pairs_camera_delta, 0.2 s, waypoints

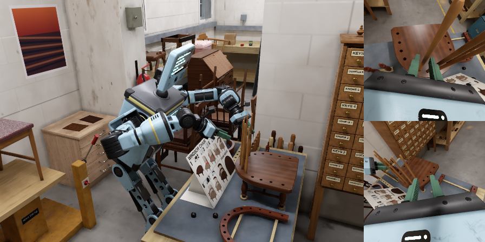R 192 63 1251, 85 36 39, 25 38 -89, 30. L 375 62 1575, 49 82 -30, -78 26 -57, 24. Base. Camera 1755, -2 -92 -39

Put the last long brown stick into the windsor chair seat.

R: position x=+0 y=+0 z=+0 | L: position x=-12 y=-24 z=+27 rotation rx=+0.0 ry=+0.1 rz=+0.0 | base forward=+0 left=+0 turn_left=+0.0
